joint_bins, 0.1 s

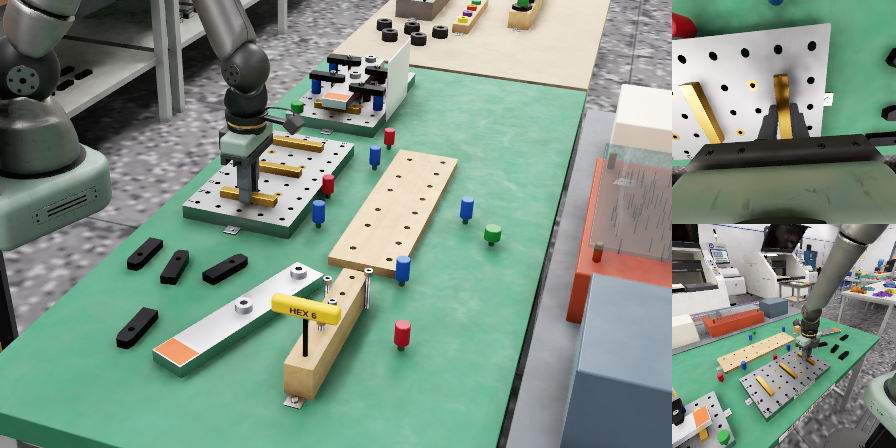R joints 34 25 -29 131 25 29 -13, 232 -320 860, 0 0 -100, -94 -34 -1, 17. Torso joints 500. Base. Camera -693 -1235 1547, 68 53 -50, 63 -78 3

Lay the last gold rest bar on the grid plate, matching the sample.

128 128 128 128 128 128 128 72 128 128 128 128
